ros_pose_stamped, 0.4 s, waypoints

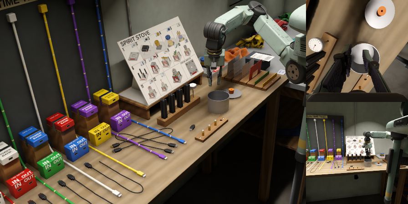R 493 258 990, 12 -14 -98, -77 -64 0, 24. Base. Camera -484 1326 1703, 70 -52 -49, -63 -78 -8
pose: {position: {x: 0.4927, y: 0.2576, z: 0.9905}, orientation: {x: 0.901, y: -0.424, z: 0.083, w: 0.039}}
gripper: {position: 0.0238}
base: {forward: 0.0000, left: 0.0000, turn_left: 0.000}

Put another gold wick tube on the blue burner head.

pose: {position: {x: 0.3827, y: 0.3726, z: 0.9564}, orientation: {x: 0.903, y: -0.420, z: 0.080, w: 0.035}}
